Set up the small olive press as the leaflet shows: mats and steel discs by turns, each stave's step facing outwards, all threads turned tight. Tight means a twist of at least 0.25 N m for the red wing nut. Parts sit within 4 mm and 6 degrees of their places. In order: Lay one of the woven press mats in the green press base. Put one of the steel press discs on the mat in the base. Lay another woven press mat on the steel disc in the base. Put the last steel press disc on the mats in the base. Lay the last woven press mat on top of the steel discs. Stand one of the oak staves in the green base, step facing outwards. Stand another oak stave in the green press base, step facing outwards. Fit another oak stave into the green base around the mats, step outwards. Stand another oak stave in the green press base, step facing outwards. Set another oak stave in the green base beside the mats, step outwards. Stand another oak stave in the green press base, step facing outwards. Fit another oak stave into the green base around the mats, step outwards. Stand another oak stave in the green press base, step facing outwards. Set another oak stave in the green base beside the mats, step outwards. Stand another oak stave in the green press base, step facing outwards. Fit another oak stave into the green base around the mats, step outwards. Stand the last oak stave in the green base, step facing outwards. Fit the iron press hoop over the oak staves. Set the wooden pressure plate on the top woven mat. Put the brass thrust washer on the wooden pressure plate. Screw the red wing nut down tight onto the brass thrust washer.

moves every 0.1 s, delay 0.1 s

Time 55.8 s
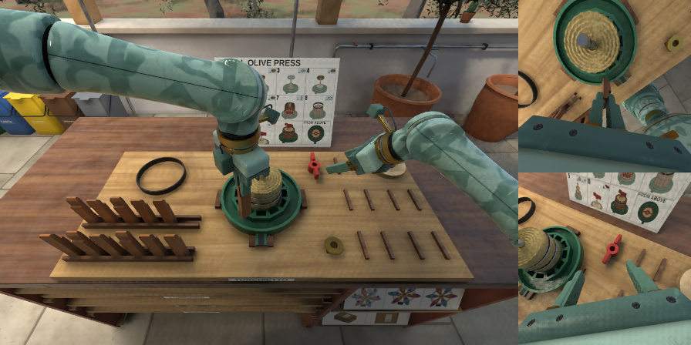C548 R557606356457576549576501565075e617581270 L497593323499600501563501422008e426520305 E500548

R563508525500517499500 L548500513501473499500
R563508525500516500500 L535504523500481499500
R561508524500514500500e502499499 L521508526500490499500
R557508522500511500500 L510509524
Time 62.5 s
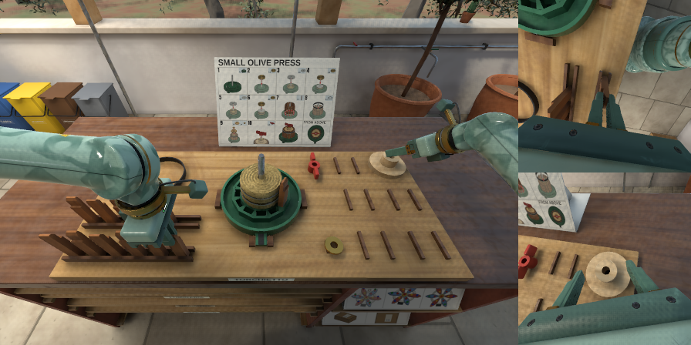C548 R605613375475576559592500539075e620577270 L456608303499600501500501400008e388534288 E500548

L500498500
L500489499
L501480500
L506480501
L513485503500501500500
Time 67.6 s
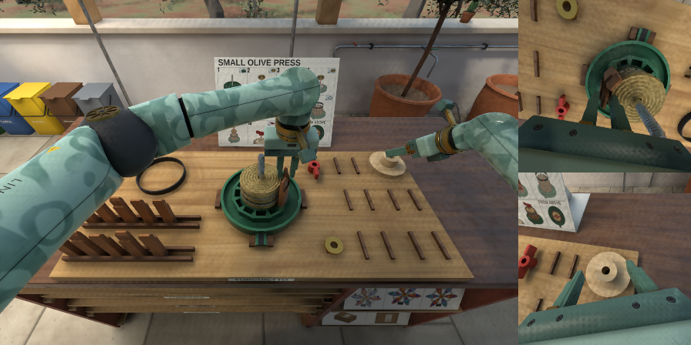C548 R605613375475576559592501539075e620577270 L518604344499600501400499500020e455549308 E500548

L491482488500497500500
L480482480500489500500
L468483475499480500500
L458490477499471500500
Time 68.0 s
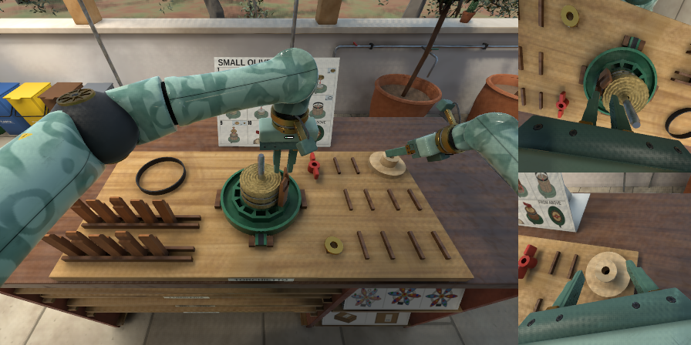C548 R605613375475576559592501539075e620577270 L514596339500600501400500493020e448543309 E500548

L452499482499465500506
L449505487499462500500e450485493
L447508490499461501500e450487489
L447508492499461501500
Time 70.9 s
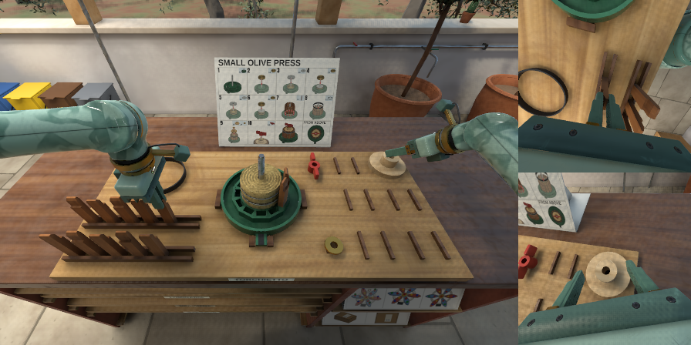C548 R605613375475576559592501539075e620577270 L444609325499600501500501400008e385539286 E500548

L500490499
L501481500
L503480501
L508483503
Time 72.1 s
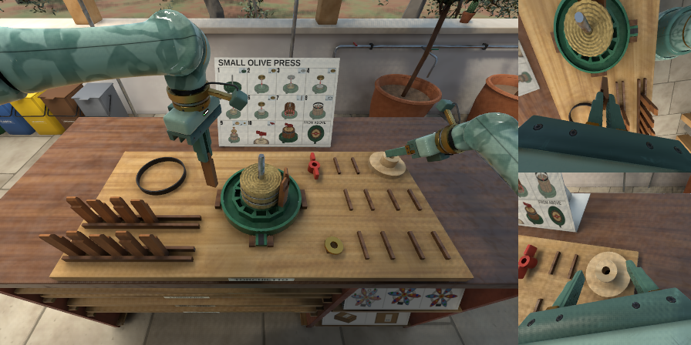C548 R606613375475576559592500539075e620577270 L475584340499600500461500408008e410527302 E500548

L553483525501524499500
L555488525501524500500
L556495523501523500500
L555502521502523499500
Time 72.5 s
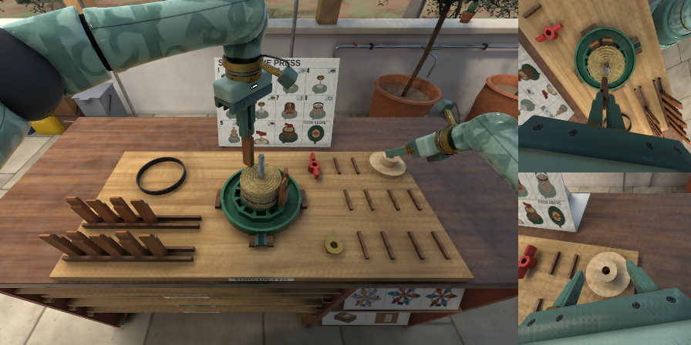C548 R605613375475576559592500539075e620577270 L498577350499600499432499427008e436527308 E500548

L547513514502520499500
L536523506502515499500
L523531498501509500500
L512535493501505500500
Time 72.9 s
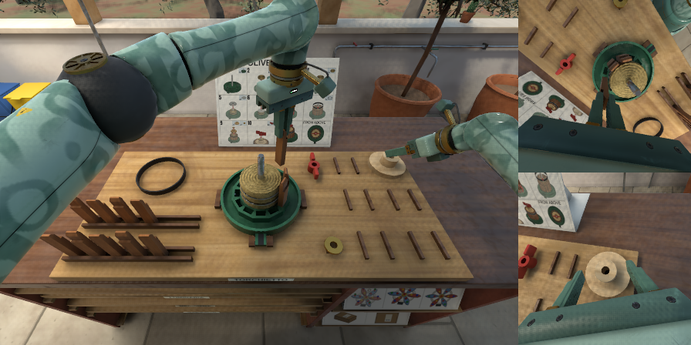C548 R605613375475576559592501539075e620577270 L516583355500600500415500447008e461534307 E500548

L502532491e490515503
L496524492
L494516494
L496510497
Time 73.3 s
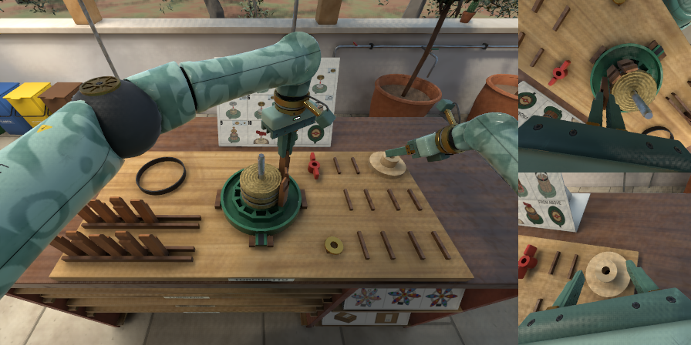C548 R605613375475576559592501539075e620577270 L517595352500600501414500450008e460540307 E500548

L498506499
hold
hold
hold
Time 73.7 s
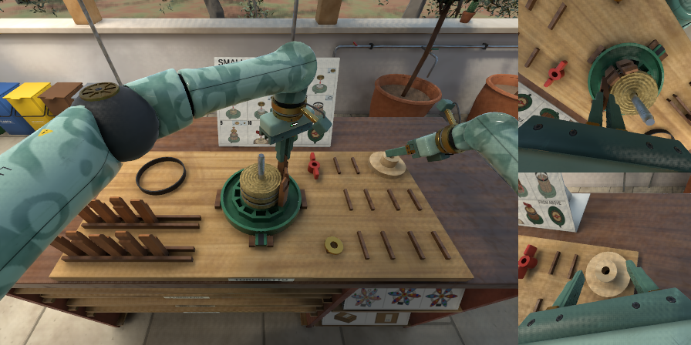C548 R605613375475576559592501539075e620577270 L517598351500600501414500450008e458542308 E500548

L500500499
L500502499500501500500
L500503499
L500503499
L500504499
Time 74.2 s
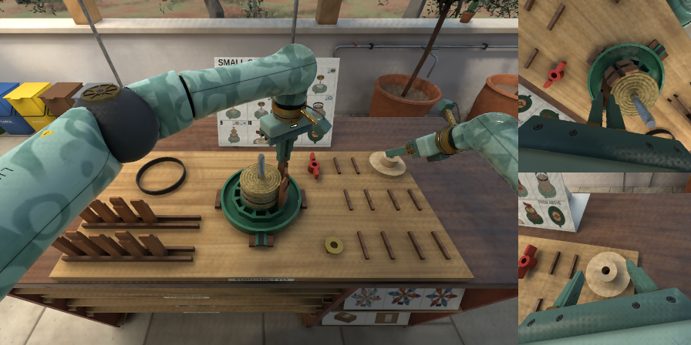C548 R605613375475576559592501539075e620577270 L517599351500600501413500450008e458542308 E500548

L499504499
L499504500
L500504500
L500503499
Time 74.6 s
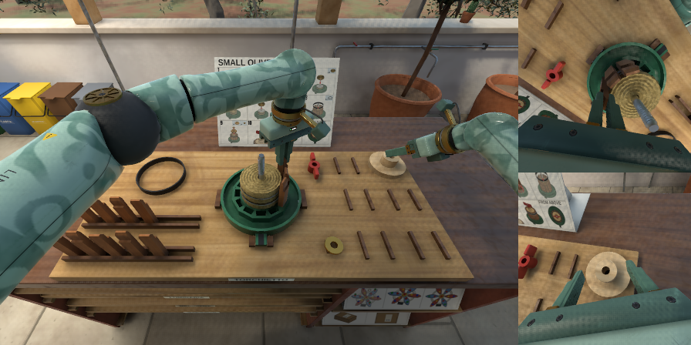C548 R605613375475576559592501539075e620577270 L516600351499600501413500450008e458543308 E500548

hold
hold
hold
L500504500
L500509500
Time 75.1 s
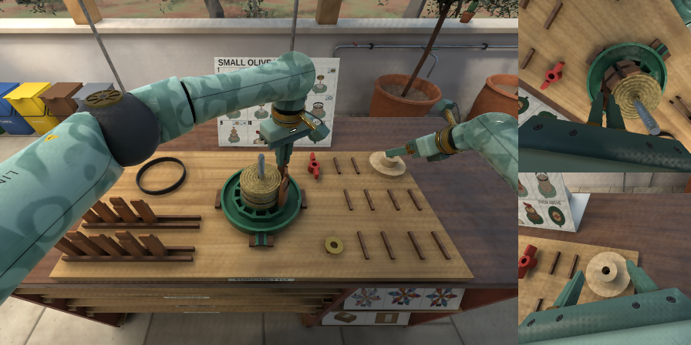C548 R605613375475576559592501539075e620577270 L517601351500600501413500450008e458544308 E500548

L500509499
L500506499500500500512
hold
hold
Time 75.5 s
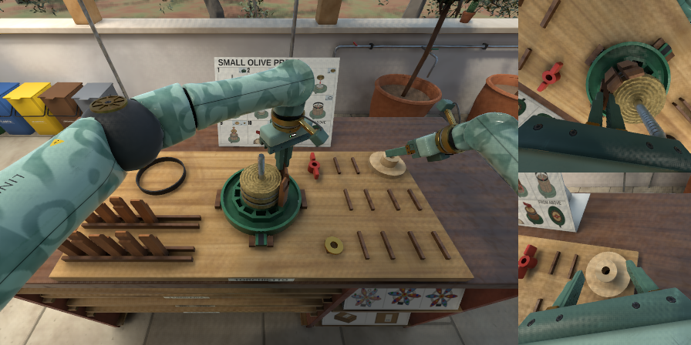C548 R605613375475576559592501539075e620577270 L517605351499600500413500450019e459546308 E500548

hold
L500498500
L499489500
L499477499
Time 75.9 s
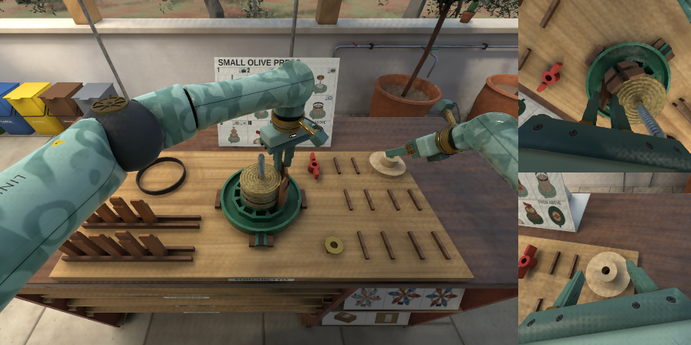C548 R605613375475576559592501539075e620577270 L517605351499600500413500450020e459546308 E500548

L494464497500497500500
L487456494500494500500
L475460489500489500500e467470504
L464469482500484500500e452471502
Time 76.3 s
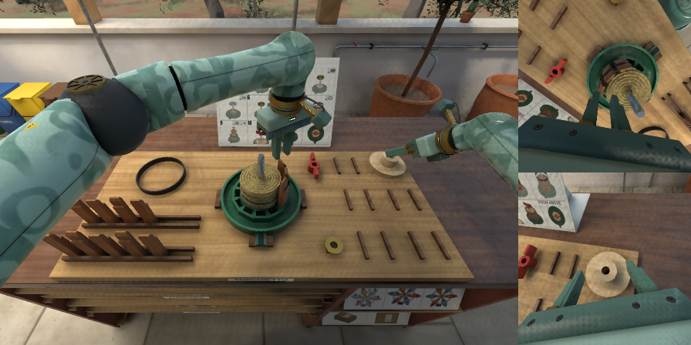C548 R605613375475576559592501539075e620577270 L514592350500600501415500447020e454538309 E500548

L454485474499479500500
L448498468499476500506
L446508465499474501500
L447514463499474501500
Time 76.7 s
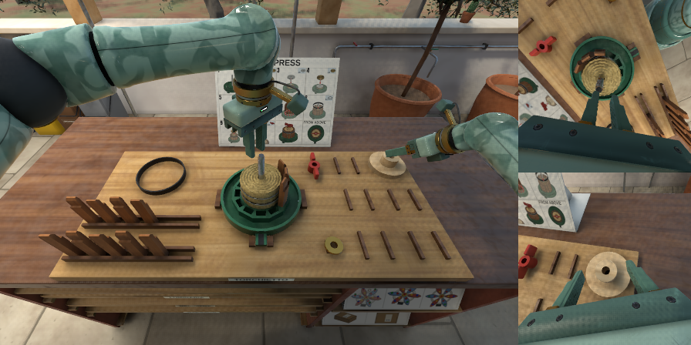C548 R605613375475576559592501539075e620577270 L497584341500600502433502425026e431529308 E500548

L448517462498474500500
L448518462499474500500
L448517462499474500500
L449515462498475500500
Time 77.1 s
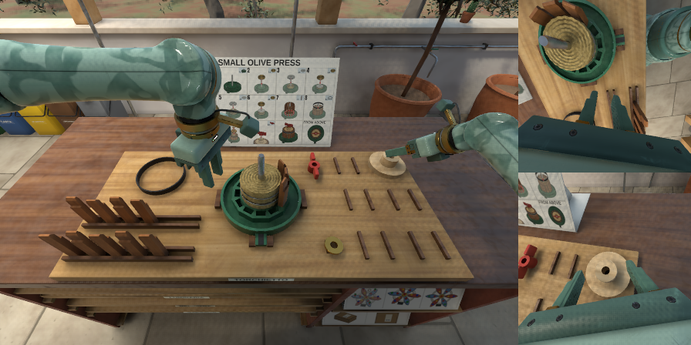C548 R605613375475576559592501539075e620577270 L475590326500600502466502406026e407528300 E500548

L449514463498478501500
L452514465499483501500
L461512470499489500500
L470509477
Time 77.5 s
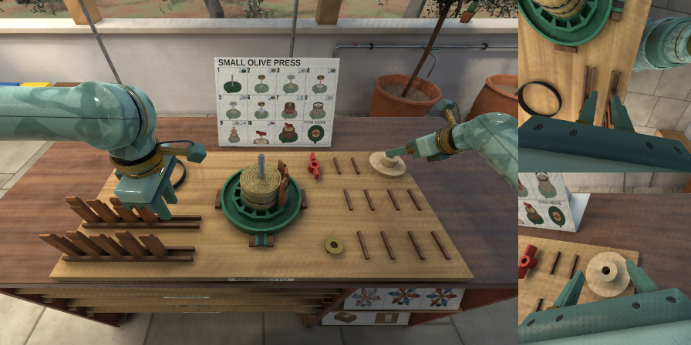C548 R605613375475576559592501539075e620577270 L454596311500600502496502400026e387530286 E500548

L480507484499499501500
L487505490
L493503494
hold
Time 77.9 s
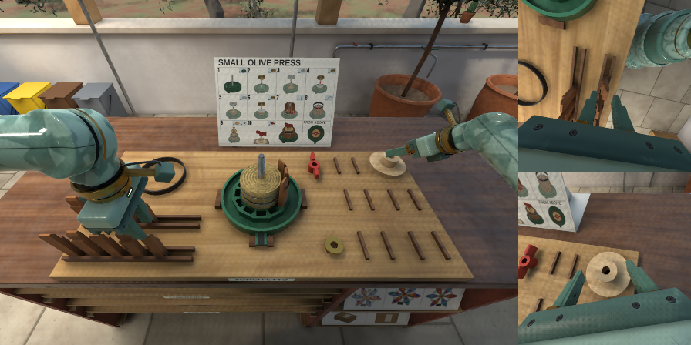C548 R606613375475576559592501539075e620577270 L445600304500600501500501400026e378533277 E500548

L499500499
hold
hold
L500508499
L500516499
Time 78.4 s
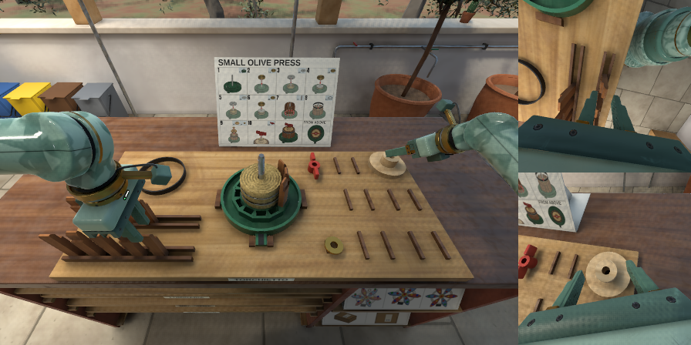C548 R605613375475576559592501539075e620577270 L444600303500600501500501400026e378533276 E500548

L500519499
L500516500
L500510500
L500504500501500500474
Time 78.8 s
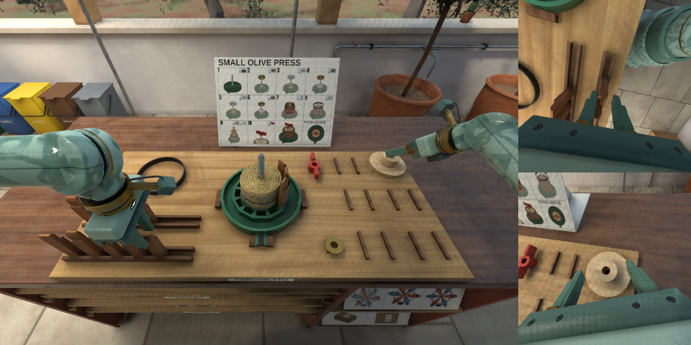C548 R605613375475576559592501539075e620577270 L444607303499600501500501400026e378537277 E500548

hold
L500500499
hold
L500498499
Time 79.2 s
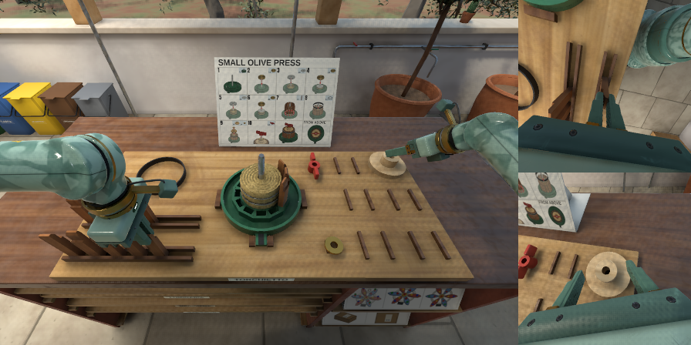C548 R605613375475576559592500539075e620577270 L444608303499600501500501400008e378537277 E500548

L500490499
L500481500
L503480504
L508483510
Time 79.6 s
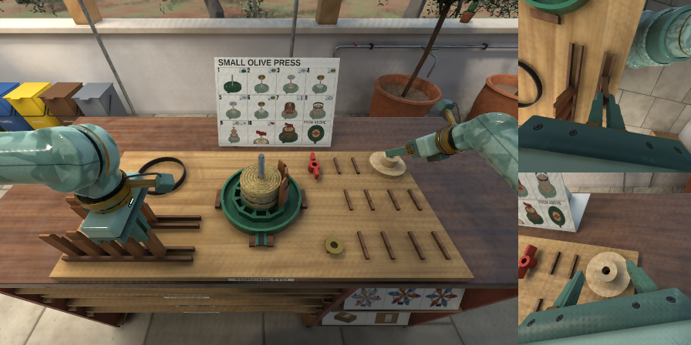C548 R605613375475576559592500539075e620577270 L444603303500600502500502400008e378535277 E500548

L517483523499502500500
L526481535500505500500
L533480544500509500500
L537482548501512500500
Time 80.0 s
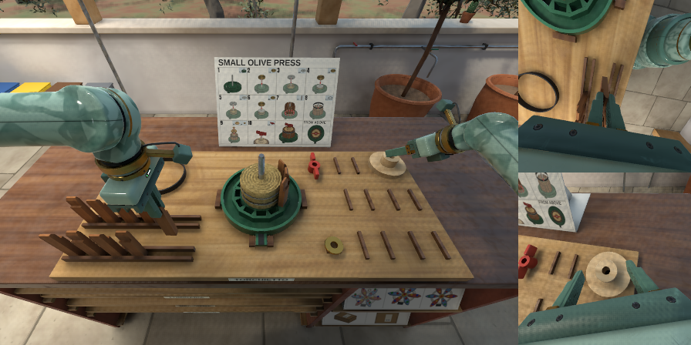C548 R606613375475576559592500539075e620577270 L452596314499600501495501400008e385531284 E500548

L539489550501513499500
L540496551501513499500
L540499551501512499500
L542499551501513500500
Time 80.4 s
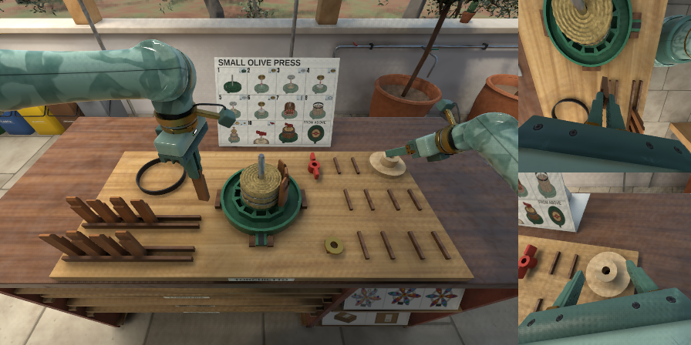C548 R605613375475576559592500539075e620577270 L469592336500600500477500403008e404529299 E500548

L544500551501513500500
L545501549502513500500
L547503543502512499500
L548505534502511499500
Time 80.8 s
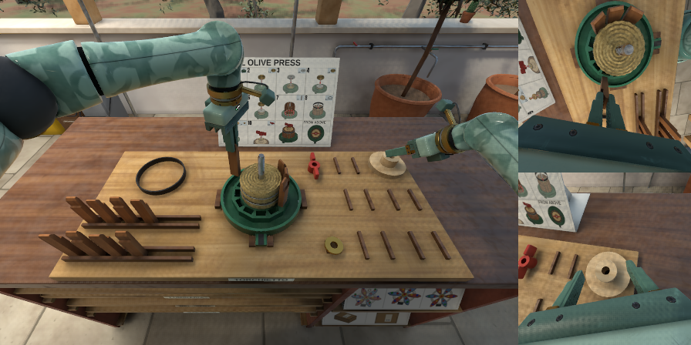C548 R605613375475576559592500539075e620577270 L487592356499600499459499409008e429534308 E500548

L546507516502508500500
L542508499502505500500
L532507489
L522507485e511499499
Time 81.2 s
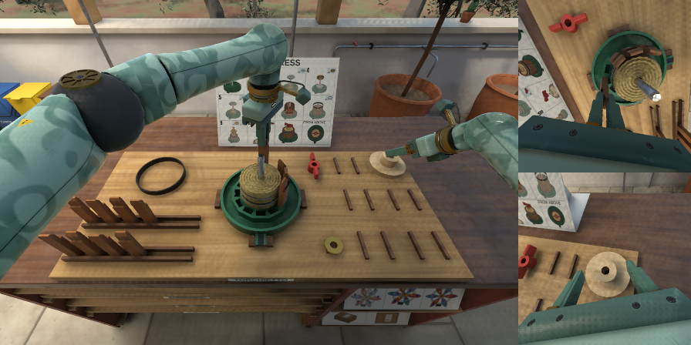C548 R605613375475576559592501539075e620577270 L506595361500600500450500414008e454538309 E500548

L511507489500500500500
L505506493
L501505497
L500502499
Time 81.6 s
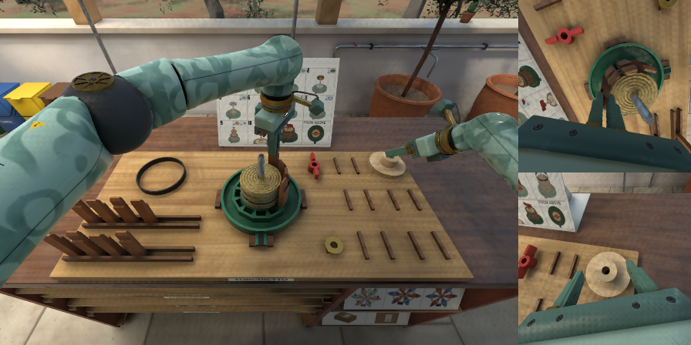C548 R605613375475576559592501539075e620577270 L511597357500600501450501413008e457539308 E500548

hold
hold
L499501499
L498502499
L498503499
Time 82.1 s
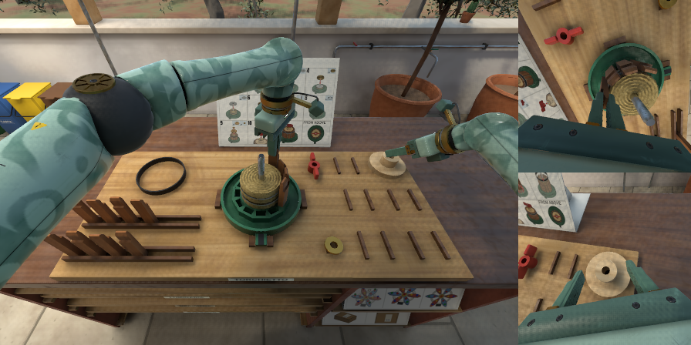C548 R605613375475576559592501539075e620577270 L511598357500600501450501414008e457539308 E500548

L499503499
L500504499
L500504500
L500503500
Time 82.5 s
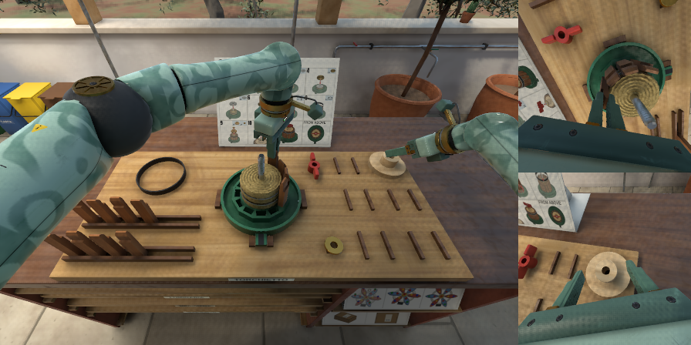C548 R605613375475576559592501539075e620577270 L511600357500600501450500413008e457540308 E500548

L500503499
L500503499
hold
hold
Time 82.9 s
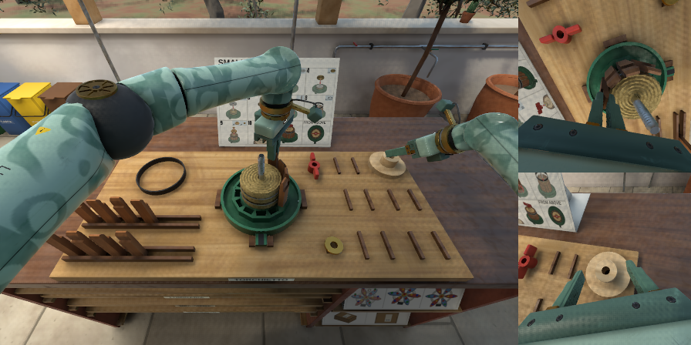C548 R605613375475576559592501539075e620577270 L511601357500600501450500414008e457541308 E500548

hold
L500504499
L499509499
L499509500
L500505500500500500512
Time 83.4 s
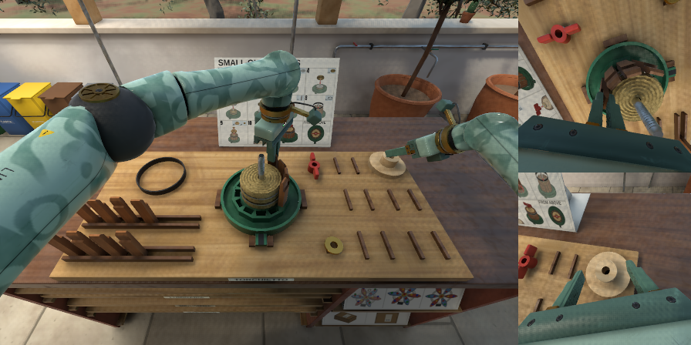C548 R605613375475576559592501539075e620577270 L511604357500600501450500413008e457543308 E500548

L500502499
L500501499
hold
L500498500
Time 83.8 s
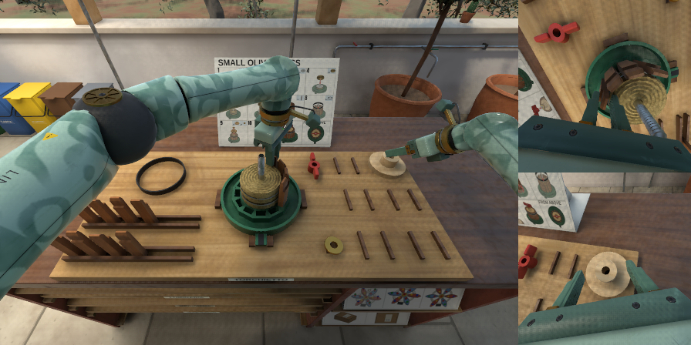C548 R605613375475576559592501539075e620577270 L511605357500600501450500413020e457543308 E500548

L500490499
L499482499
L494481499
L487485498500499500500
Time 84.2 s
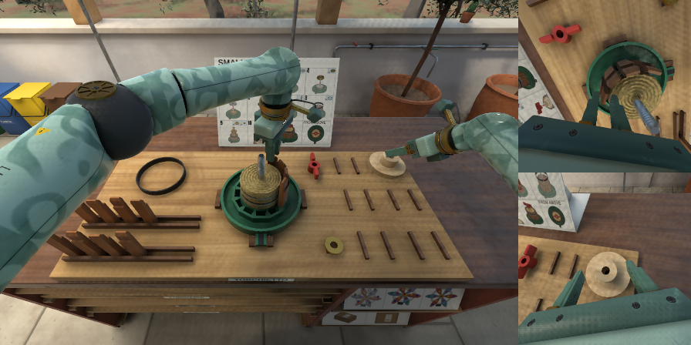C548 R605613375475576559592501539075e620577270 L510600357500600501450501413020e456542308 E500548

L473485495500497500500
L458482491500494500500
L448485486499491500500e441483499
L443491481499488500506e438484494
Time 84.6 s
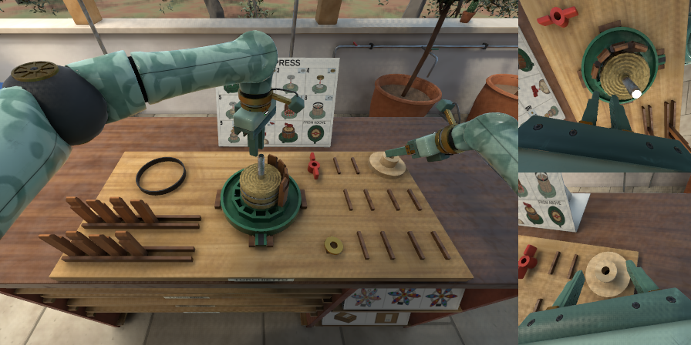C548 R605613375475576559592501539075e620577270 L497594354500600502455501411020e443537310 E500548

L443500477499486501500
L444507474499486501500
L444510472499486500500
L444509471499486500500
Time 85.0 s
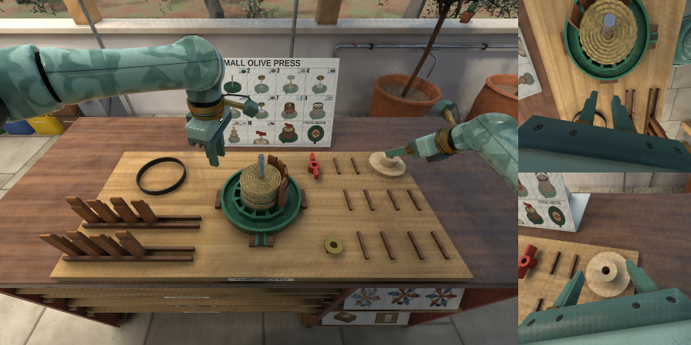C548 R605614375475576559592501539075e620577270 L477594347499600502471501404026e417532305 E500548

L443507472499486501500
L444506472499486501500
L446505473499488500500
L450505475499491500500
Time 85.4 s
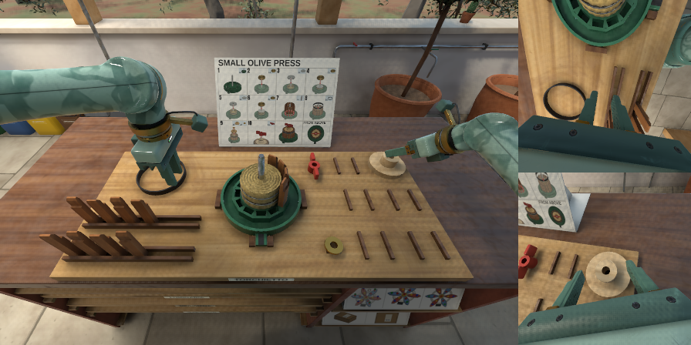C548 R605614375475576559592501539075e620577270 L450598334500600501493501400026e394533293 E500548

L459505480499495500500
L469504484
L479503489499499501500
L487502493
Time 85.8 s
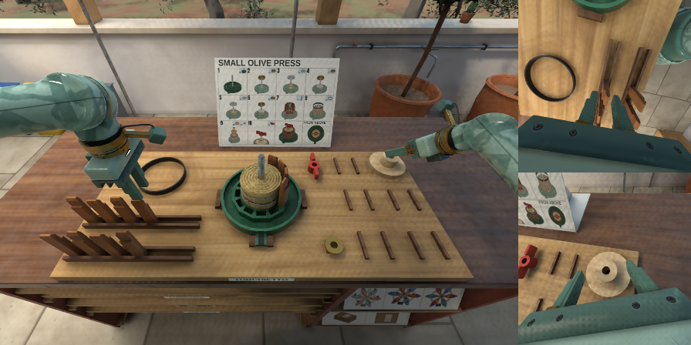C548 R606614375475576559592501539075e620577270 L435599326500600501500501400026e380535280 E500548

L493501496
L496501498
hold
hold
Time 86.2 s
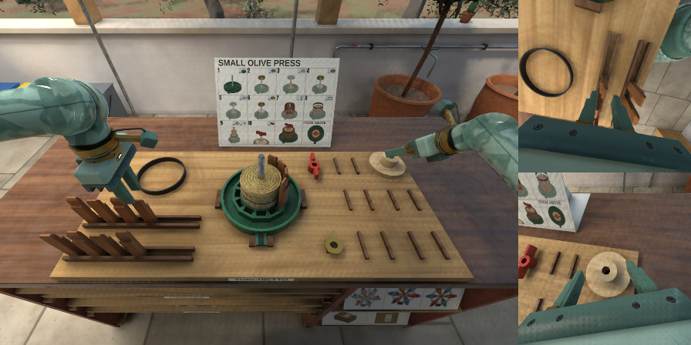C548 R605614375475576559592501539075e620577270 L432600324499600500500500400026e378535277 E500548

hold
L499508499
L498516499501500500500
L499519499
L500516500
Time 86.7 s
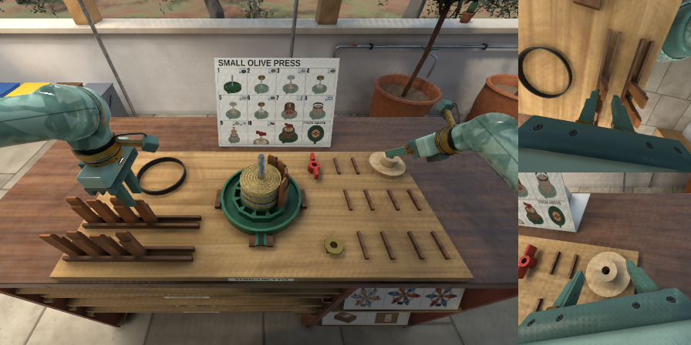C548 R605614375475576559592501539075e620577270 L431604324499600501500501400026e378537277 E500548

L500511500
L500505500500500500474
hold
L500500499
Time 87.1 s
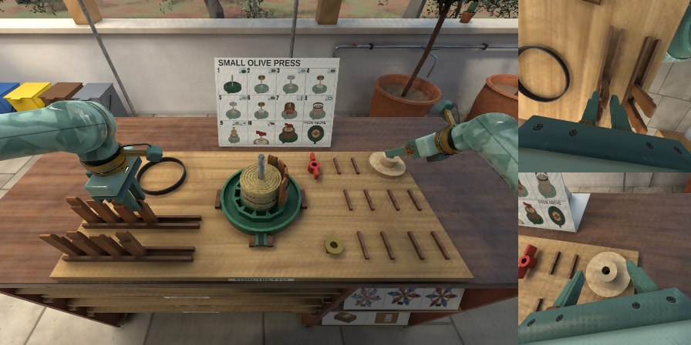C548 R605614375475576559592501539075e620577270 L431609324499600501500501400008e378539277 E500548

hold
L500498499
L500490499
L501481500
L504480502
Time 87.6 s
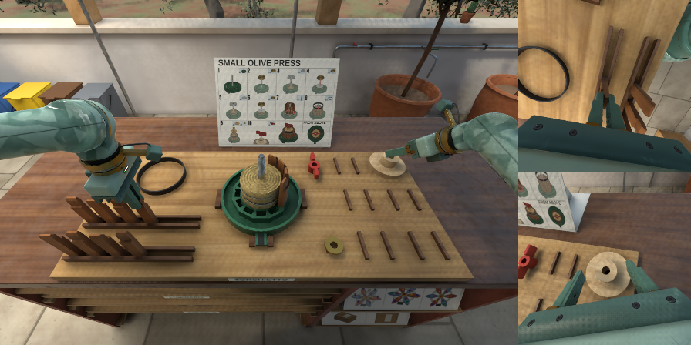C548 R606614375475576559592501539075e620577270 L431607324499600501500501400008e378539277 E500548

L510484506
L523484515
L536482523e528485531
L545481529
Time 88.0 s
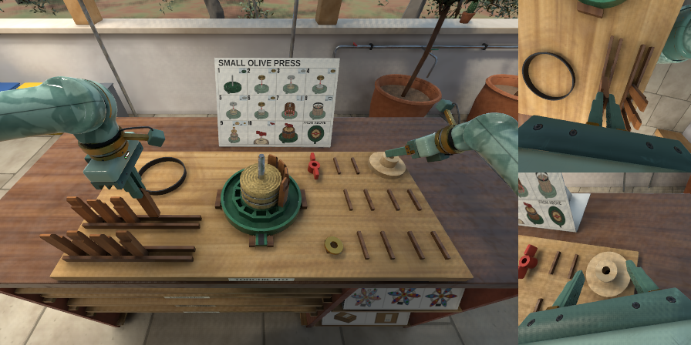C548 R606613375475576559592500539075e620577270 L436600327499600501500501400008e382535281 E500548

L550482532
L551488535
L551495538
L550500541
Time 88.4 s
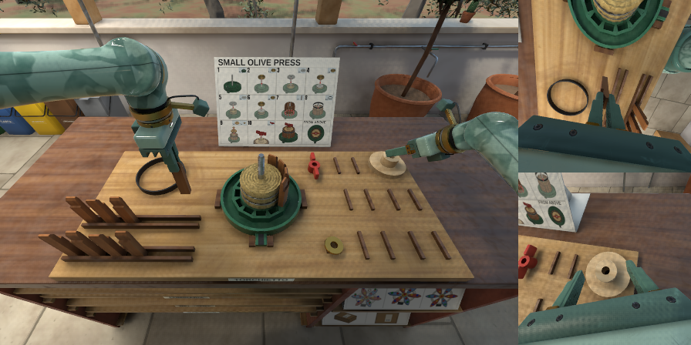C548 R605613375475576559592500539075e620577270 L454593339499600500500500400008e400529297 E500548

L550503541
L553504536
L556505527
L554506514
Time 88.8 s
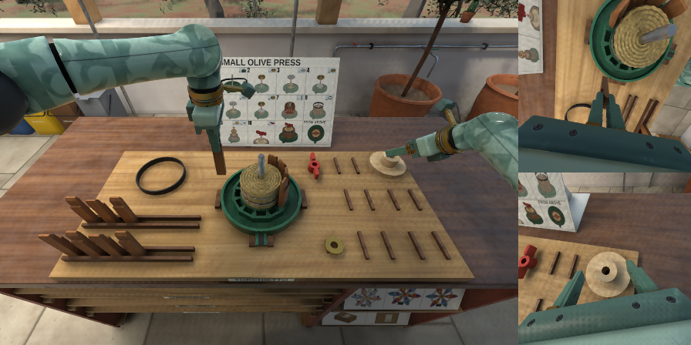C548 R605613375475576559592500539075e620577270 L478593357499600499500499400008e426532308 E500548

L548506503
L537505497
L527504495
L515504496
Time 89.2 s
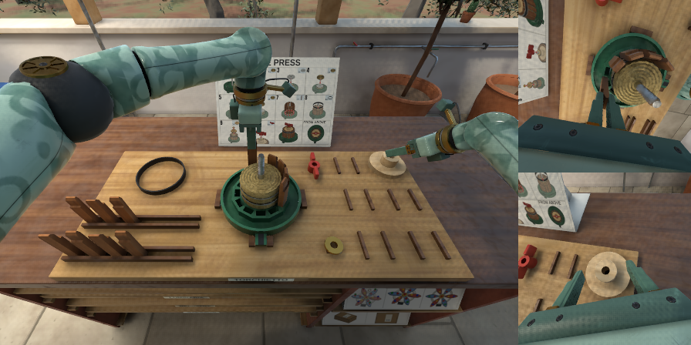C548 R605613375475576559592500539075e620577270 L498595360499600500500500400008e447536309 E500548

L507505498
L502505499
hold
hold
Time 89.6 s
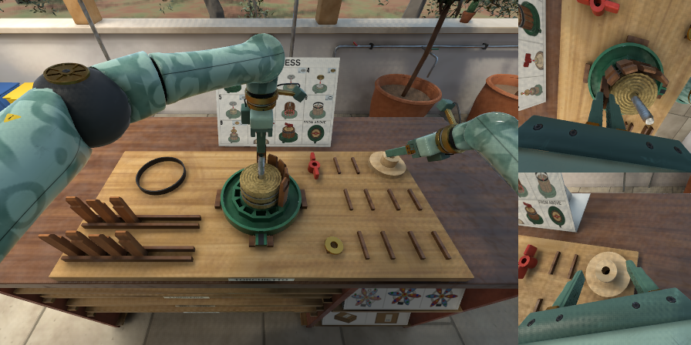C548 R605613375475576559592501539075e620577270 L503597359499600501500501400008e451537309 E500548

L499500500
hold
hold
hold
L499500499e500496500
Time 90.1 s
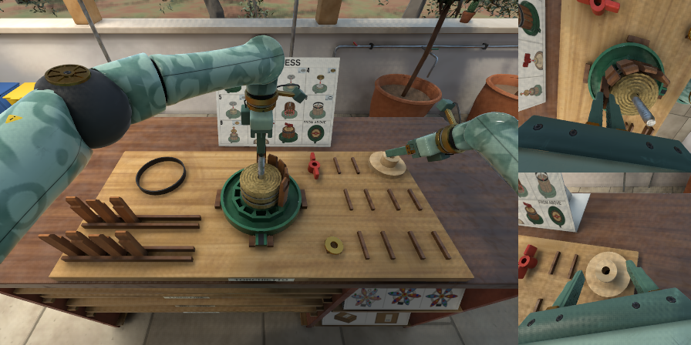C548 R605613375475576559592501539075e620577270 L503598359499600501500501400008e451537309 E500548

L499501498
L499502499
L499503499
L500504499
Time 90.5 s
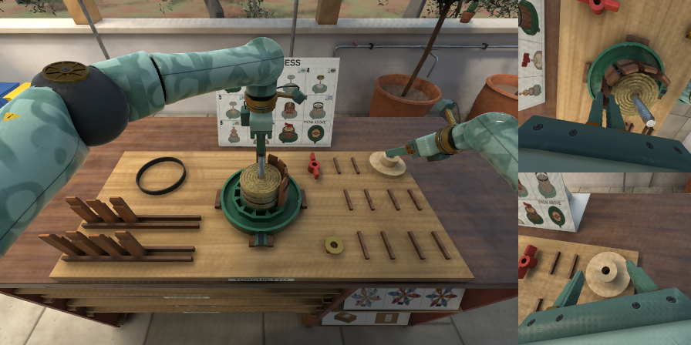C548 R605613375475576559592501539075e620577270 L503598359499600501500501400008e450537309 E500548

L500504499
L500504500
L500503500
hold
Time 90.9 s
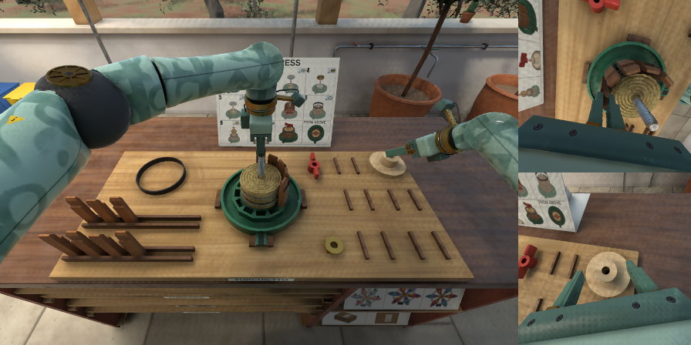C548 R605613375475576559592501539075e620577270 L502600359499600501500501400008e450538309 E500548

hold
hold
L500505499
L499510499
L499509499
